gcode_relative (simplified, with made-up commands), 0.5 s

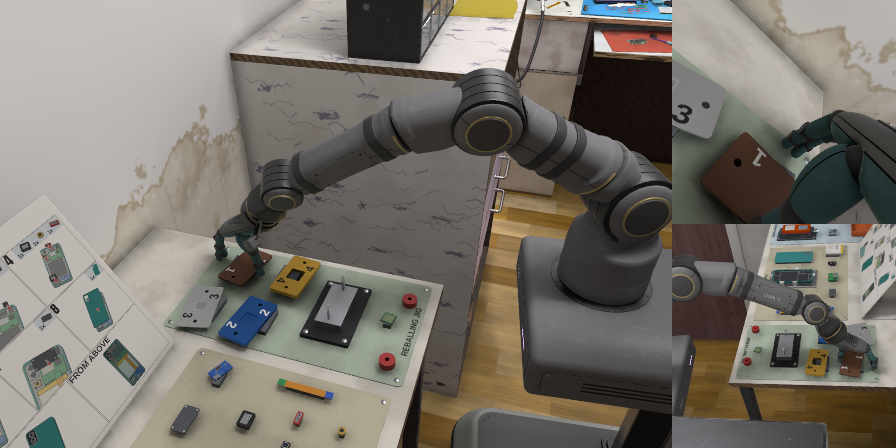R 659 36 17, 0 0 -100, 95 -33 0, 77, tips 13 -4 104, 18 85 105, 3 85 105. Base. Camera 309 728 660, 19 -78 -60, -98 -21 -4

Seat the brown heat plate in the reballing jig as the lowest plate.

G91 G1 X0.0 Y0.0 Z0.0 A0.0 B0.0 C0.0 S36.0
M100 (thumb) 0.1 7.7 0.2
M100 (index) -0.1 -8.3 -0.1
M100 (middle) 0.1 -8.3 -0.4
